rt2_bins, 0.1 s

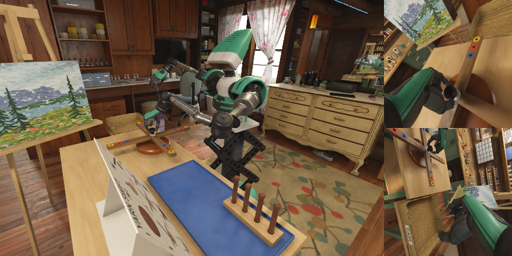R 438 -391 279, 37 -34 -87, 69 72 1, 53, tips 15 13 124, 21 80 126, 4 81 125, -12 81 122, -27 83 109. L 559 24 115, 1 1 -100, -90 44 0, 19, tips 12 -24 124, 17 -71 125, 7 -45 69, -10 -41 62, -22 -41 56. Base. Camera 707 1015 536, -34 -86 -39, -93 37 1

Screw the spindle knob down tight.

0 128 128 128 128 128 128 115 128 128 128 128 128 128 128 128 128 128 128 128 128 128 128 128 128 128 128 128 128 248 127 127 129 130 129 128 128 128 128 128 128 128 128 128 128 128 128 128
